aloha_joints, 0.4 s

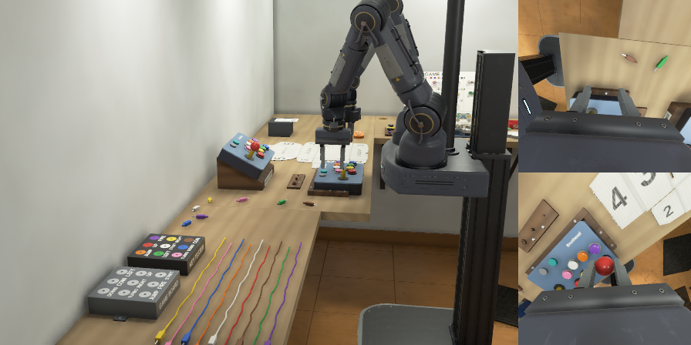R joints 15 19 19 135 -46 38 -101, 308 -210 140, 0 0 -100, -60 -80 0, 33. L joints -14 31 6 127 -40 35 -36, 338 113 128, 0 0 -100, 100 0 0, 50. Torso joints 568. Base. Camera 221 1979 640, 18 -94 -28, -98 -19 -2
[-0.242, 0.541, 0.097, 2.216, -0.694, 0.615, -0.629, 0.46, 0.265, 0.325, 0.331, 2.354, -0.796, 0.659, -1.765, 0.30, 0.568, 0.000, 0.000, 0.000]

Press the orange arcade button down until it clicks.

[0.061, 0.406, 0.046, 2.257, -0.709, 0.585, -0.975, 0.46, 0.169, 0.401, 0.417, 2.346, -0.834, 0.692, -1.857, 0.00, 0.568, 0.000, 0.000, 0.000]
